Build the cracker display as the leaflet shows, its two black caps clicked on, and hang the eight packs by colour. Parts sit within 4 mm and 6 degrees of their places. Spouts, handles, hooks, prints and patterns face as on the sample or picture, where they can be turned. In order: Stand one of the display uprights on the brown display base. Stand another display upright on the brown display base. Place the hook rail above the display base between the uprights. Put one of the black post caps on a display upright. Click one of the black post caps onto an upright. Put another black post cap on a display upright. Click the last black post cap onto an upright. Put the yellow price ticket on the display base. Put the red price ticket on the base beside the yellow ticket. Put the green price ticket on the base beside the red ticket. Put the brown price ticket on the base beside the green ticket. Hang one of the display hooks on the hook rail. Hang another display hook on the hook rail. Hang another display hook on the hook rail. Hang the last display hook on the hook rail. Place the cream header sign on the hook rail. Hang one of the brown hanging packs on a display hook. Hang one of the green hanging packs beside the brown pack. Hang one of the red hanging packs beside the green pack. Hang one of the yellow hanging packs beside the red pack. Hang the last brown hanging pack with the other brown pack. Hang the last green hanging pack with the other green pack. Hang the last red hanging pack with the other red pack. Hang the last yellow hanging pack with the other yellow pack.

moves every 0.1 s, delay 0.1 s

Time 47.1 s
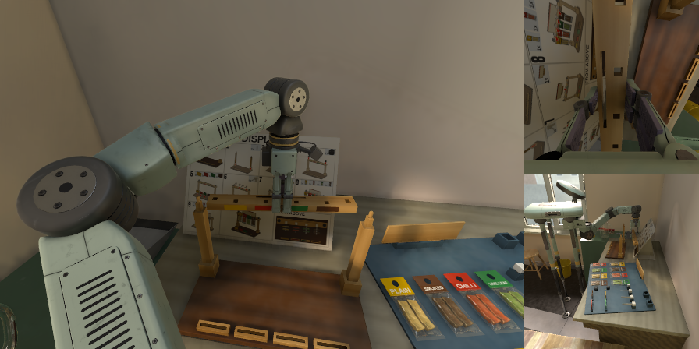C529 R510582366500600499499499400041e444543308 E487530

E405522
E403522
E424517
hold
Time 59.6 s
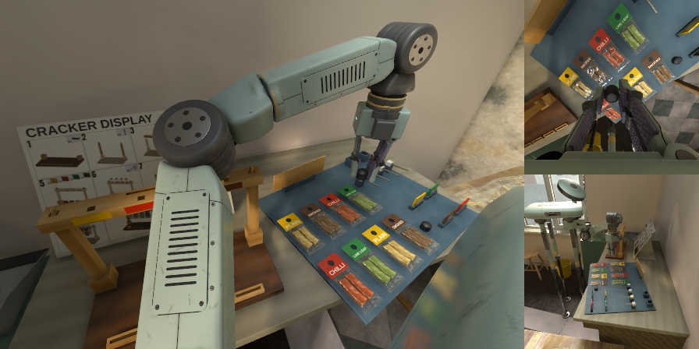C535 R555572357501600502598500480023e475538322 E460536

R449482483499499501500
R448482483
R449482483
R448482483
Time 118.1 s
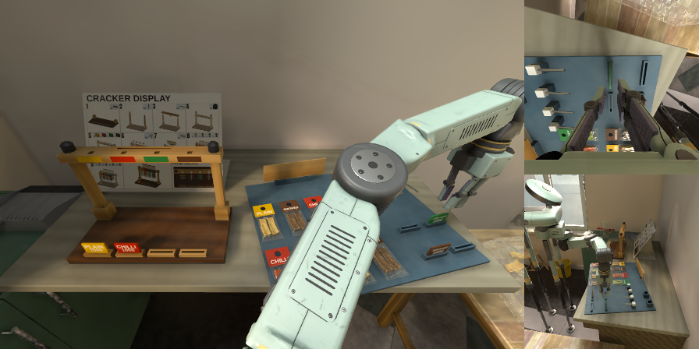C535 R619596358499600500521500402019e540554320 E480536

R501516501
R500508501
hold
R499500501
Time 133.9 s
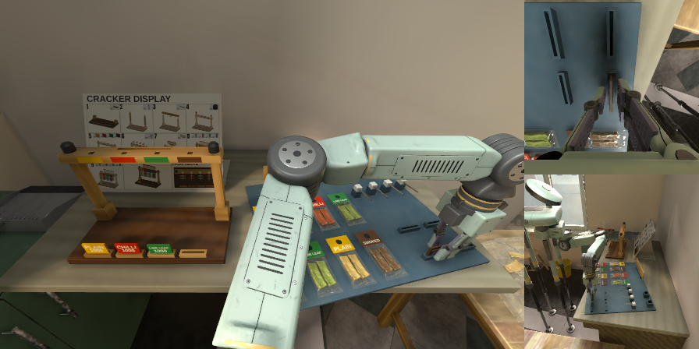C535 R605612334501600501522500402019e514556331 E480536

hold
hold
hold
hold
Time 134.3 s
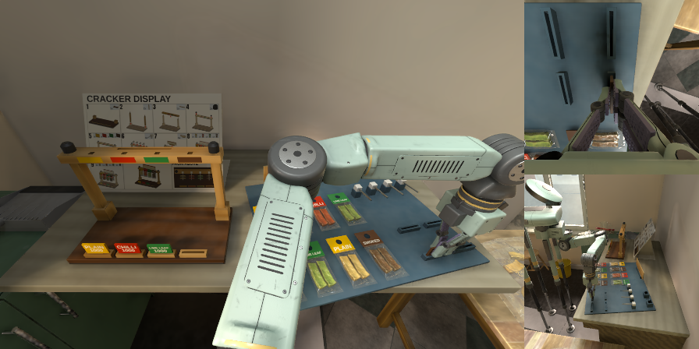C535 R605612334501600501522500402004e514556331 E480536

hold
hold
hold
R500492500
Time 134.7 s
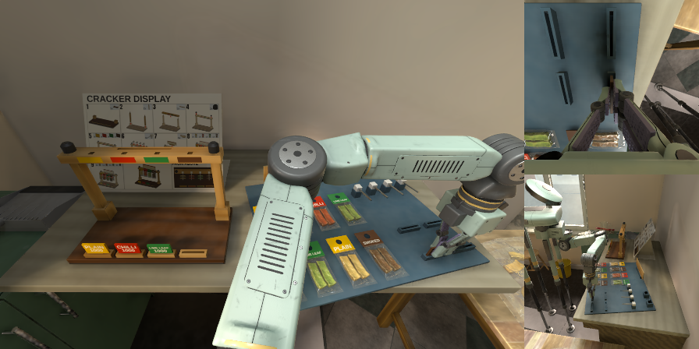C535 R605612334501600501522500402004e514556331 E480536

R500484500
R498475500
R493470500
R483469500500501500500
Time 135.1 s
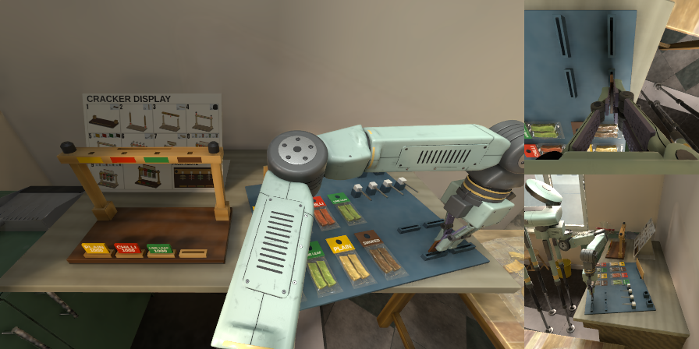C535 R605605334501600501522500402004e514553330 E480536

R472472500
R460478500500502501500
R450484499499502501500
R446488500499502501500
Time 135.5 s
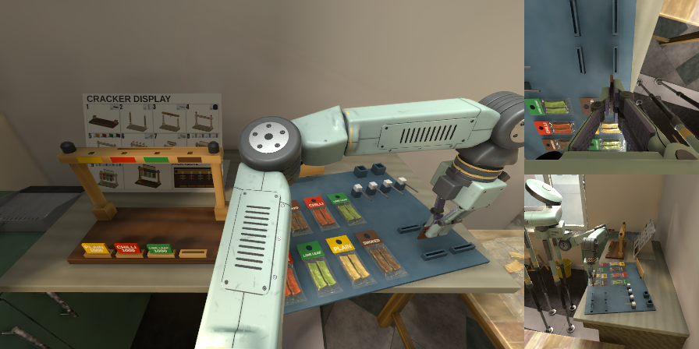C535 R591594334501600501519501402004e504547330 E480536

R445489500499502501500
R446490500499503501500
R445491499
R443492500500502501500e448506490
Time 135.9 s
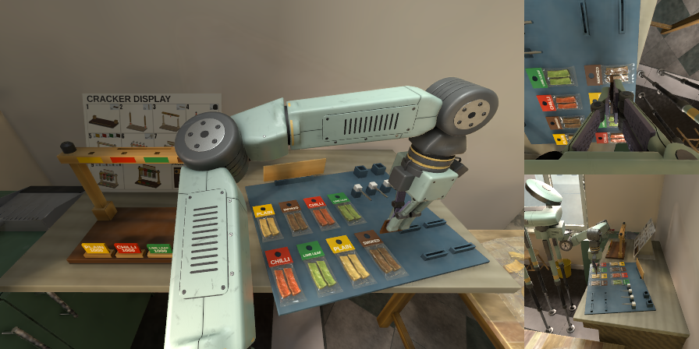C535 R571589334501600501517500401004e482545329 E480536

R444494500500503500500e450508488
R445495500499503501500e451509485
R445496499499503501500
R444497500499503501500
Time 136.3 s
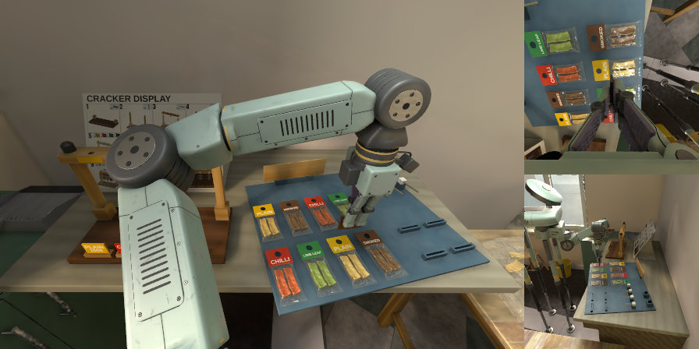C535 R545586334501600501513501401004e460547323 E480536

R444498500499503500500
R444500500500503501500e453502466
R445501500500502501500e456500463
R444502500500502501500e458501459
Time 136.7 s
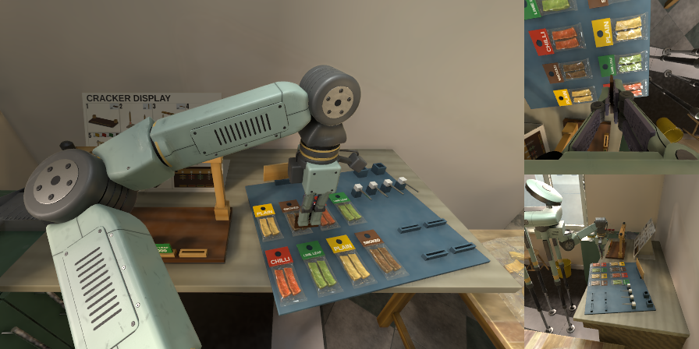C535 R521585333501600501508501400004e439551312 E480536

R443504500499503500500e462503457
R445505500499503501500e466500454
R445505499500502501500e470501453
R445506500500502501500e473500451
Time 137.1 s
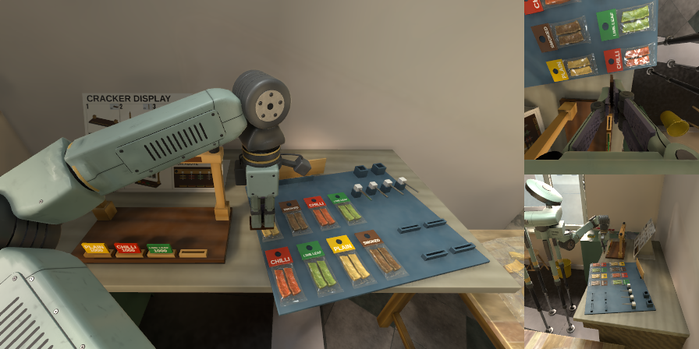C535 R497587333501600500504500400004e423552294 E480536

R446507500500502500500e478502454
R444508500500502500500e482500453
R446510500500502501500e486501457
R453514500500502501500e489508467
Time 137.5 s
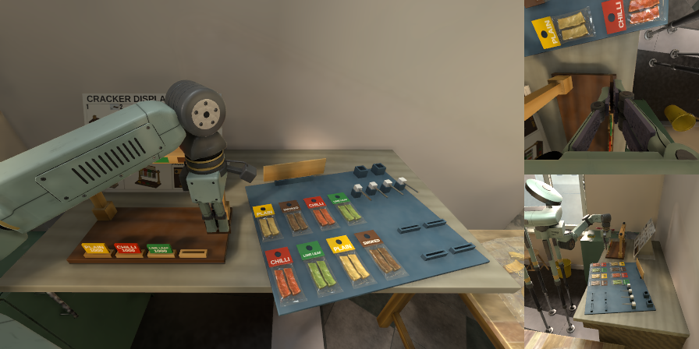C535 R474590333502600500502500400004e412553273 E480536

R463520500e492507473
R476524500500501500500e496500479
R488525500e497502487
R496521500e498505495
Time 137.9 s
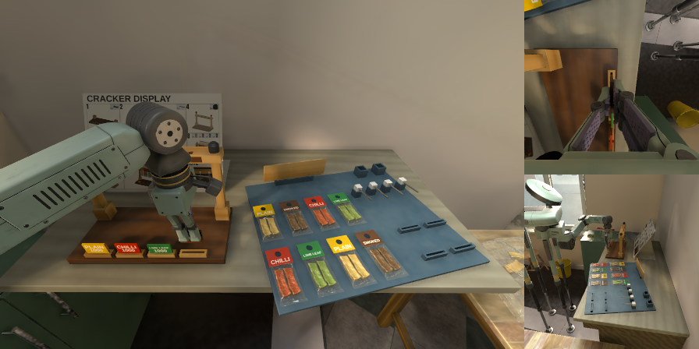C535 R460599333501600500500500400004e409555261 E480536

R499515500
R500508500
hold
hold
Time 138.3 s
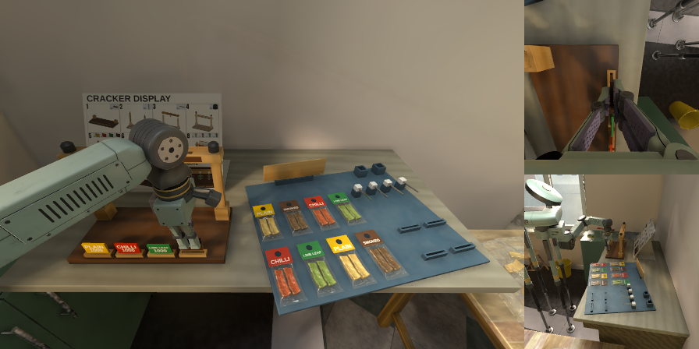C535 R459605333501600500500500400004e408557259 E480536

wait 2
R500503500500501501500
R500506500500501502500
R500508500
R500508500
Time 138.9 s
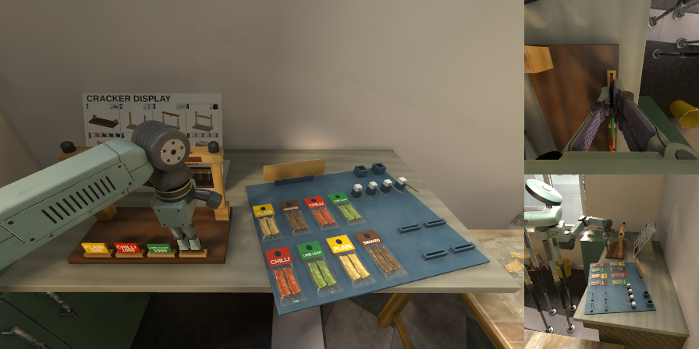C535 R459605333500600500499500400004e408557260 E480536

R500507500
R500505500
R500503500
hold
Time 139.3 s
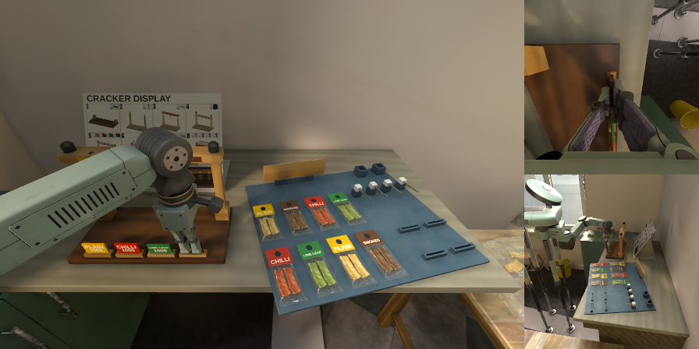C535 R459609333499600500499500400004e408558260 E480536

hold
hold
R500500500500500500513
hold
hold
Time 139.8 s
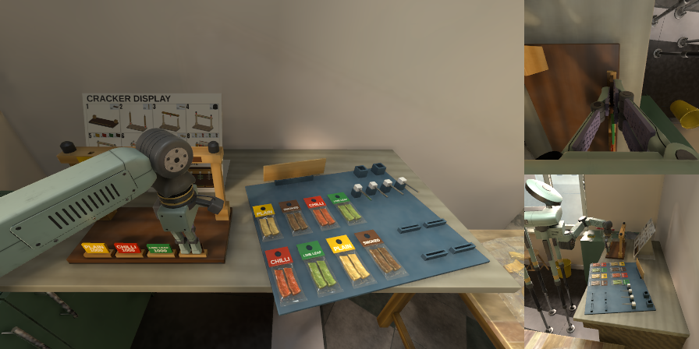C535 R459609333499600500499500400005e408558260 E480536

hold
hold
hold
R500498500
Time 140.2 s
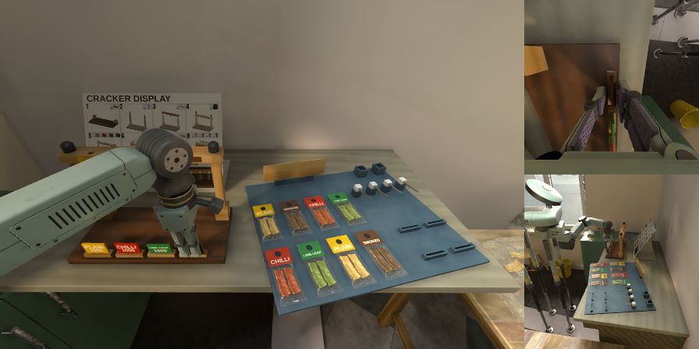C535 R459609333499600500499500400019e408558260 E480536

R500494500
R500491500
R500490499
R500493500
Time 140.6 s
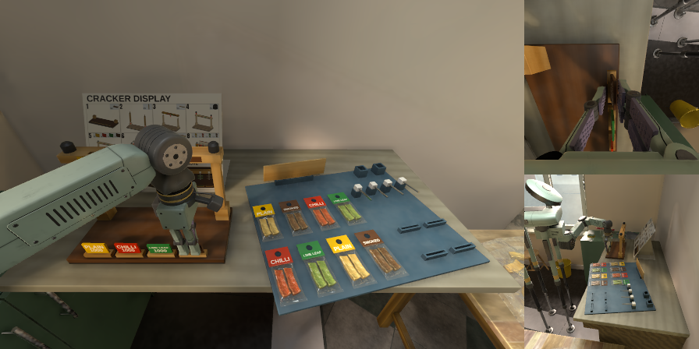C535 R459607333499600500499500400019e408557260 E480536

hold
hold
R500500500
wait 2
R500500502
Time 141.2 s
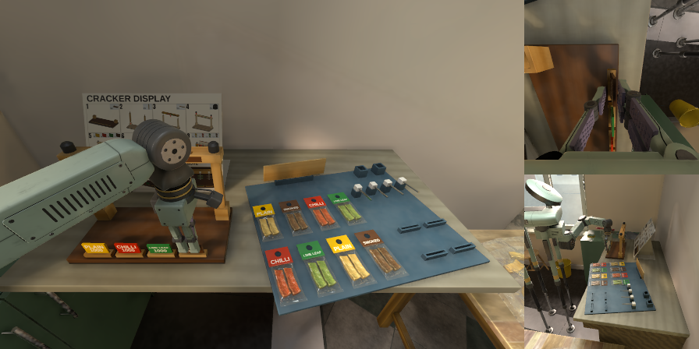C535 R459605333499600500499500400019e408556260 E480536

R500500504
R500500504
R500500504
R500500503
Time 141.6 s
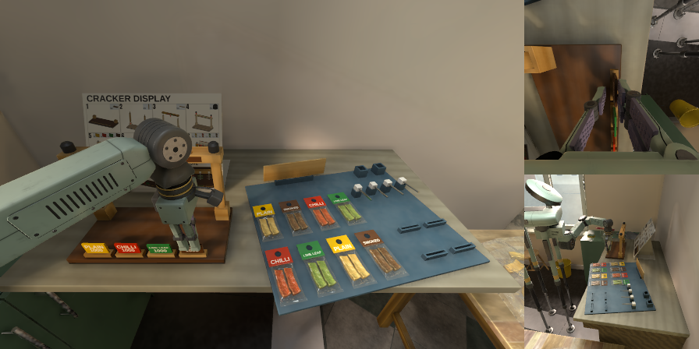C535 R459605335499600500499500400019e408556261 E480536

hold
hold
hold
hold
R500494496
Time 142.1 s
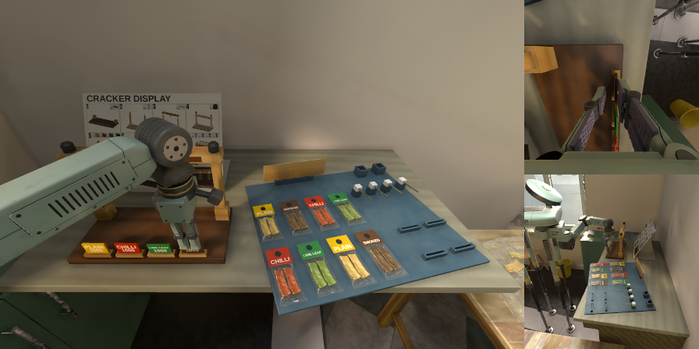C535 R459605335499600500499500400019e409556262 E480536

R500487492
R504479488500498500500
R509474488500496500500
R520473494500492500500
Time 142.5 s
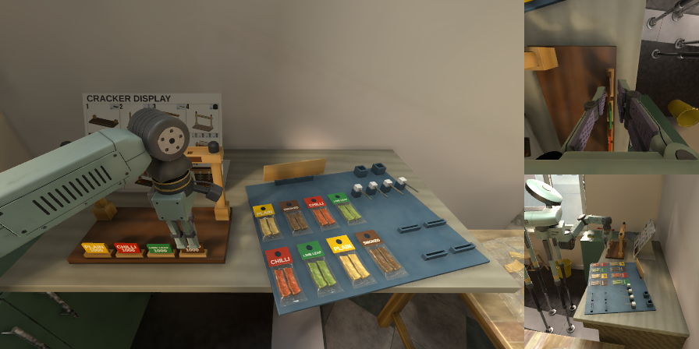C535 R461598332499600500501500400019e409554259 E480536

R529476502500487500513
R538479510500484500500
R542483515500482500500e517483537
R544484518500481499500e517494547
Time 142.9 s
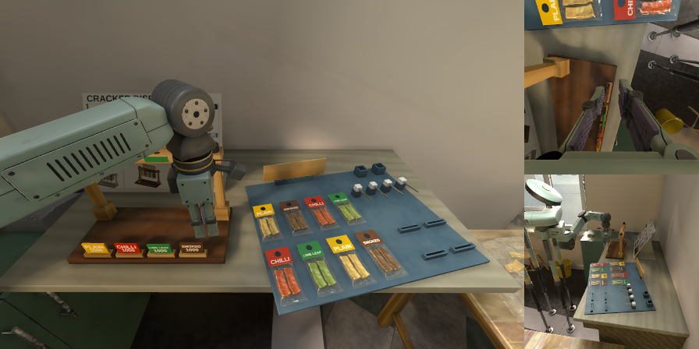C535 R474588333499600501520501402027e414544264 E480536

R543485518500481499500e518496545
R543485519500481499500e522494544
R543487519500481500500e525496543
R543490520500481500500e527501544
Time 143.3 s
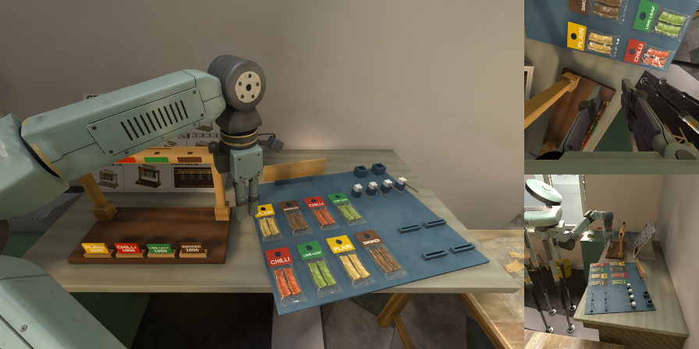C535 R492582341499600500546500411032e422540284 E480536

R543491521501481500500e530498540
R544492522501481499500e532500540
R544493523501481499500e535496535
R543496525501481499500e537499534
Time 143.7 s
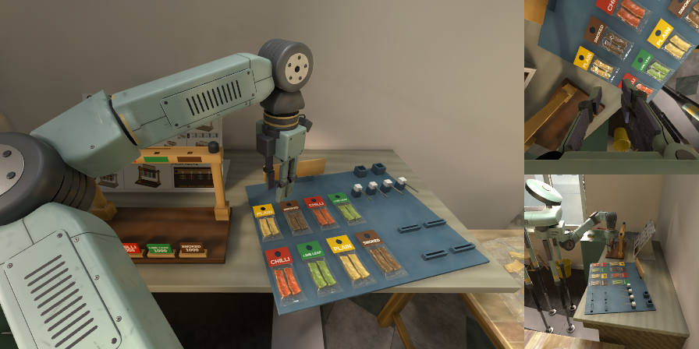C535 R511578350500600500569500428032e435540301 E480536

R543497525501480500500e539502533
R544500525501480500500e541500529
R544502526501481500500
R542503526501481499500e541503523
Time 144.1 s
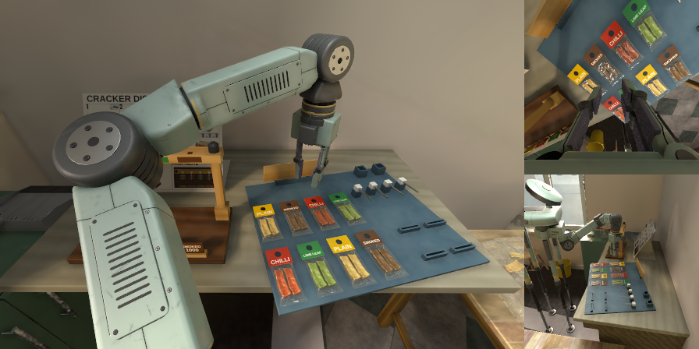C535 R527577359499600500585501447032e452539315 E480536

R541505526501481499500e541511524
R542509527501481500500e544510521
R542511527501481500500
R542512527501481499500
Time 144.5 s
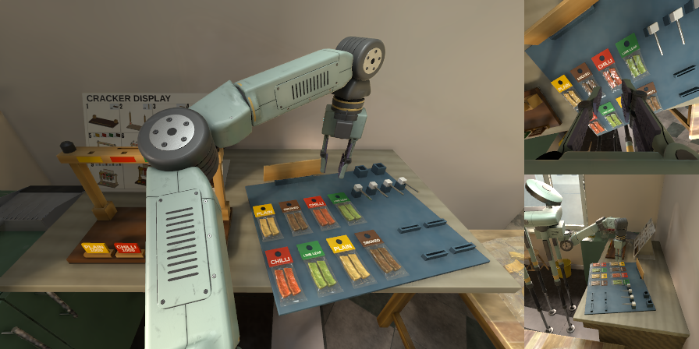C535 R547580371499600500597501476032e471542325 E480536

R541513527501481499500
R540515527501481500500
R540516526501481500500
R535520524501483500500
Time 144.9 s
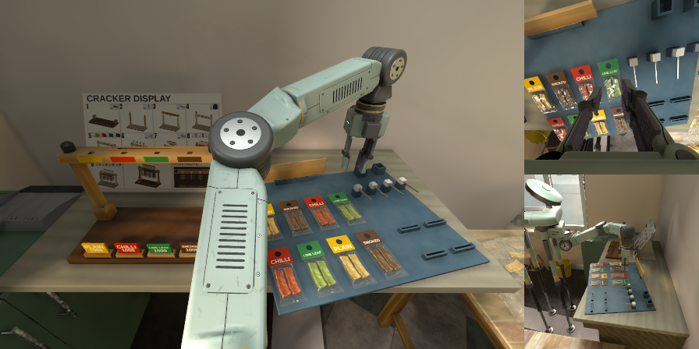C535 R565585382499600499600501504032e492545329 E480536

R530525521501486500500
R519528515502491499500
R509528508502495499500
R502522504
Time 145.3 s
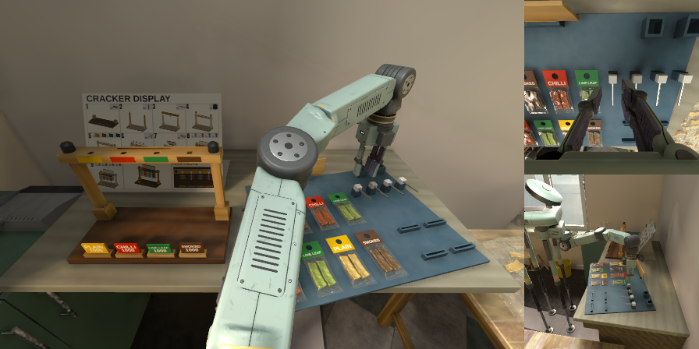C535 R576596389500600500598500522032e509551331 E480536

R500516502
hold
R499502500
hold
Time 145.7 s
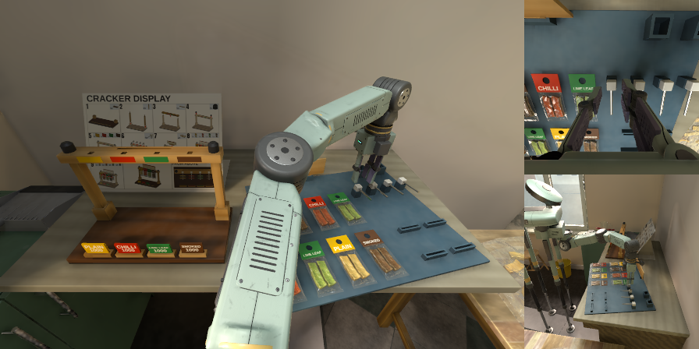C535 R576601390500600501597500522032e508554332 E480536

hold
hold
R500505500
R500510501499501500500
R500516501
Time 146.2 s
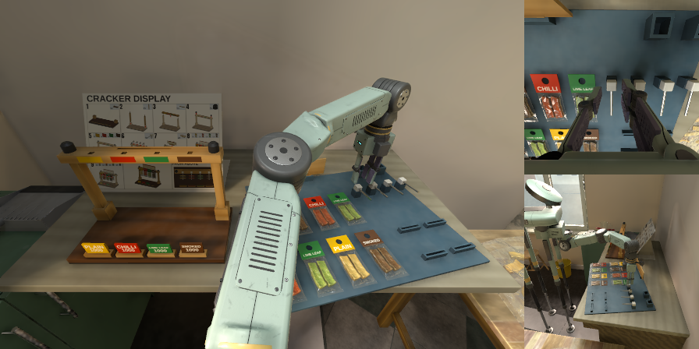C535 R576602390500600501598500522032e508555332 E480536

R500519500
R499516500
R500511500
R500506500
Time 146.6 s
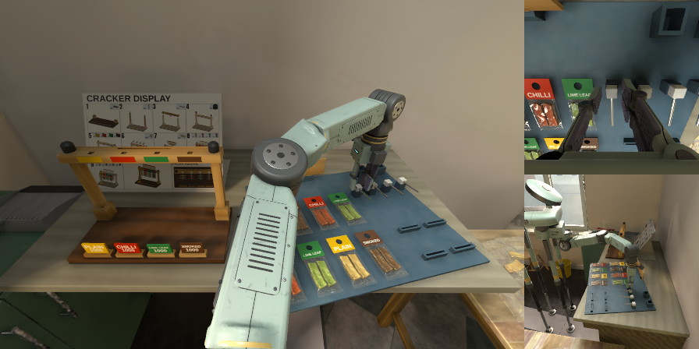C535 R576609390500600500598500521032e507558333 E480536

hold
hold
R500499500500500500476
hold
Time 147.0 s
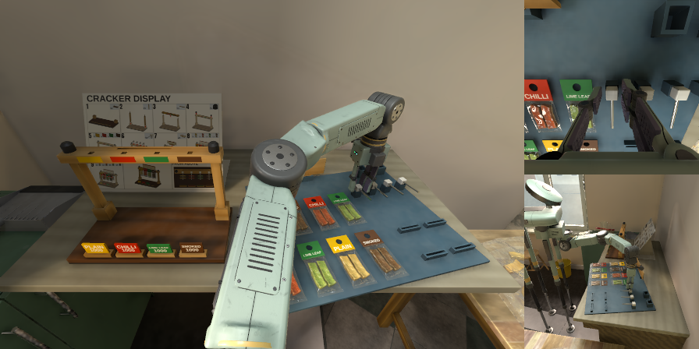C535 R576610390500600500598500521032e506558334 E480536

hold
hold
hold
hold
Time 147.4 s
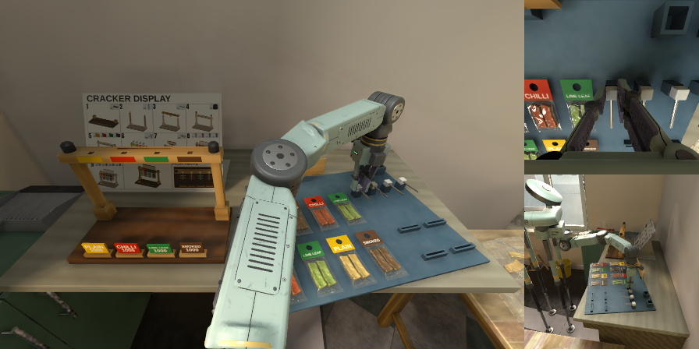C535 R576610390500600500598500521018e506558333 E480536

hold
hold
hold
hold
R500493500
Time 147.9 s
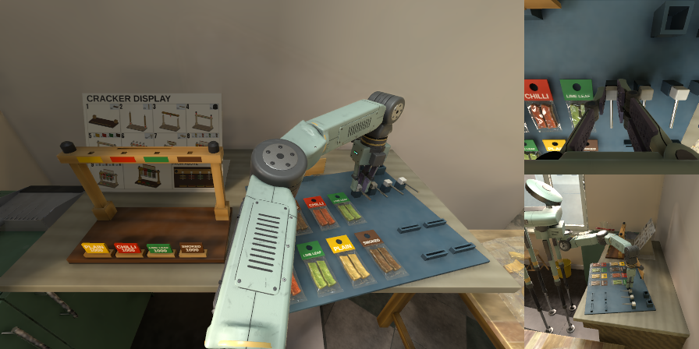C535 R576610390500600500598500521018e506558333 E480536

R500485500
R499474500
R497468500
R492465499
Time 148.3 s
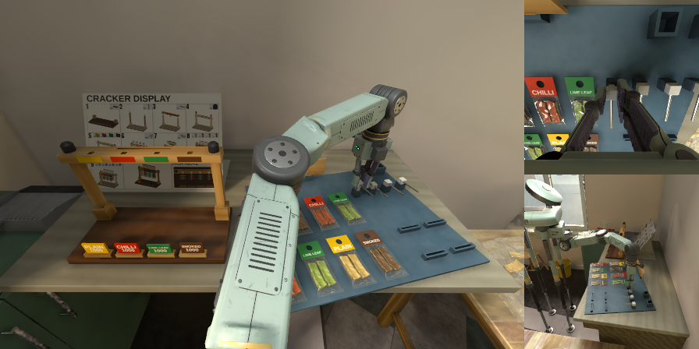C535 R576604390500600500598500521018e508556333 E480536

R486466499500501500500
R473466499
R463468498500501500500
R456470497500502500500
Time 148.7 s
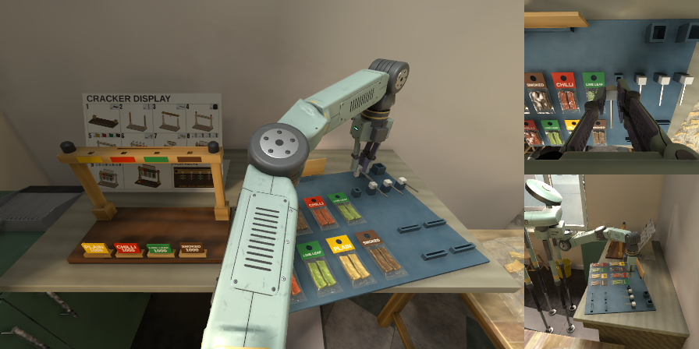C535 R570590390500600500598500521018e504549331 E480536

R452473497
R451474496499501500500
R450474497499502500500
R450473497
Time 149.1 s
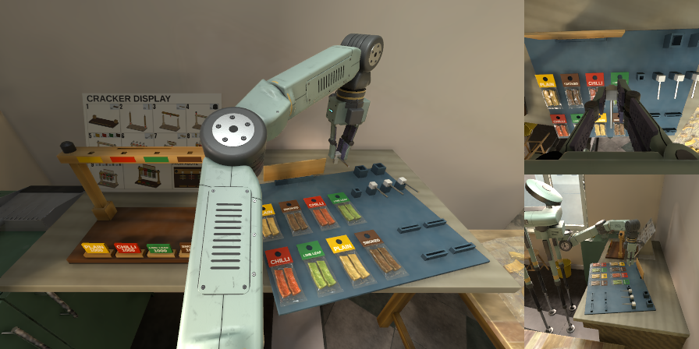C535 R550578388500600501598500519018e488542328 E480536

R452474496499502501500
R450474496500502501500
R451475497
R450476497501501501500
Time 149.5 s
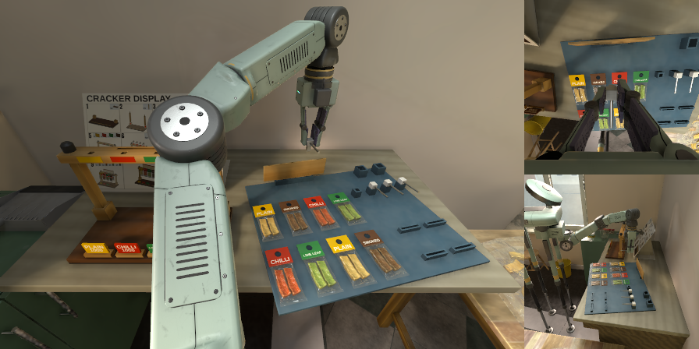C535 R529566387500600501599500515018e474536323 E480536

R450478497502502502500
R448479496504502502500
R447480496506502503500
R446482496508502503500
